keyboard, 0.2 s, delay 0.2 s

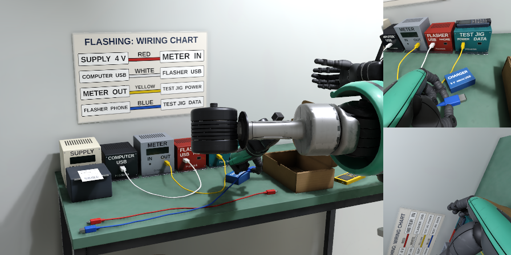R 385 150 1344, -95 -11 29, 22 39 89, 96, tips 15 -12 123, 21 106 124, 4 106 125, -13 107 122, -28 104 102. L 179 467 1275, 28 89 36, 78 1 -62, 4, tips 18 -33 107, 19 -58 109, 7 -45 63, -10 -42 56, -22 -42 51. Base. Camera 527, 0 25 97, 100 0 0

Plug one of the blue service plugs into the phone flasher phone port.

L> a23 r3 w25 q9 x4
